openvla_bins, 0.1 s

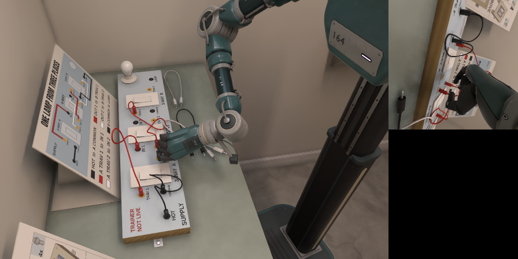R -86 45 935, -61 -9 78, -68 56 -47, 13, tips 18 28 106, 17 67 108, 7 44 74, -10 40 65, -21 39 59. Base. Camera 787, 1 -69 -72

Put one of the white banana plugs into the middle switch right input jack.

130 127 124 125 130 126 35 128 128 128 128 128 128 128 128 128 128 128 128 128 128 128 128 128 128
